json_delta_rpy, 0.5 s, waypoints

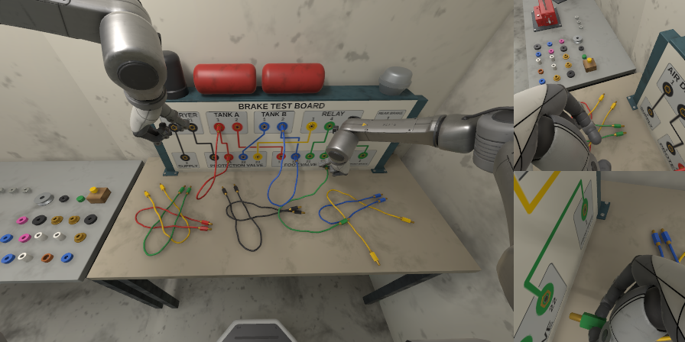R 711 -299 97, 47 35 -81, -5 -90 -43, 3, tips 17 36 122, 19 61 122, 7 49 67, -12 47 60. L 554 201 401, 44 -35 -83, 0 -92 39, 10, tips 17 -32 123, 18 -70 124, 7 -47 80, -11 -43 71. Base. Head -1 47. Camera 136 -1 703, 68 -1 -74, -1 -100 0

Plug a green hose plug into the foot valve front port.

{"right": {"position": {"x": 31.0, "y": -11.0, "z": -7.2}, "rotation": {"roll": 0.7, "pitch": 0.6, "yaw": 0.3}, "grip": 0.00, "thumb": {"thumb_x": -5.0, "thumb_y": 17.5, "thumb_z": -7.0}, "index": {"index_x": 2.5, "index_y": -13.5, "index_z": -6.5}, "middle": {"middle_x": 0.0, "middle_y": 0.3, "middle_z": 0.1}, "ring": {"ring_x": 0.0, "ring_y": 0.1, "ring_z": 0.0}}, "left": {"position": {"x": -0.2, "y": 0.0, "z": 0.0}, "rotation": {"roll": 0.0, "pitch": 0.1, "yaw": 0.0}, "thumb": {"thumb_x": 0.0, "thumb_y": 0.7, "thumb_z": 0.1}, "index": {"index_x": -0.2, "index_y": 0.4, "index_z": -0.1}, "middle": {"middle_x": -0.1, "middle_y": -0.1, "middle_z": -0.5}, "ring": {"ring_x": 0.4, "ring_y": -0.3, "ring_z": 0.2}}, "base": {"forward": 0.1, "left": -0.2, "turn_left": 0.0}}
